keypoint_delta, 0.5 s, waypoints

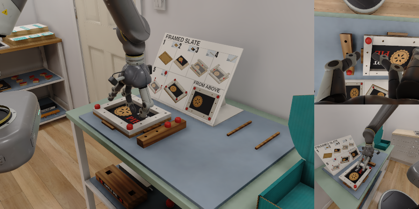R -87 459 915, -3 100 3, -64 -4 77, 33, tips 0 -30 176, 30 124 157, 0 26 178, -30 124 157. Base. Camera 563, -2 43 90, 100 4 0

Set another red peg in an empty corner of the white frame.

R601506490498499504504500497t500500500i500500500m500500500r500500500
